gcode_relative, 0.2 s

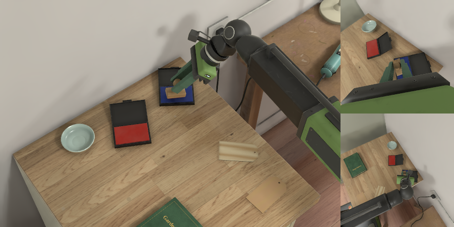R 193 -782 80, 54 -29 -79, -47 -88 0, 24. Camera 725 64 1359, -30 -49 -82, -85 52 -1

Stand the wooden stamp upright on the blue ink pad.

G91 G1 X-2.2 Y-6.0 Z-8.2 A1.4 B3.2 C-0.9 S13.9
